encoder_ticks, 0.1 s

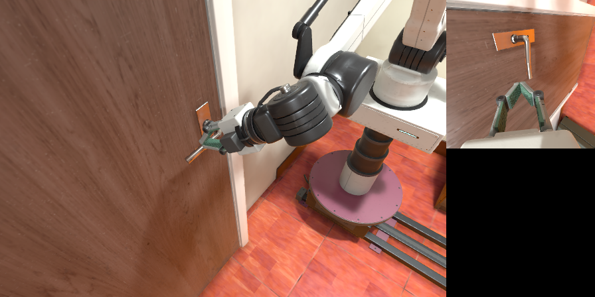R joints 2 30 113 -50 80 -4, 769 -212 1148, 15 -76 -63, -5 63 -77, 0. Torso joints 300. Camera 1010 116 1587, -43 -49 -76, -67 73 -10
2069,2385,3328,1477,2959,2003,0,300

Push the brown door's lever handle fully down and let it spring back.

2084,2410,3337,1470,2957,1909,0,300
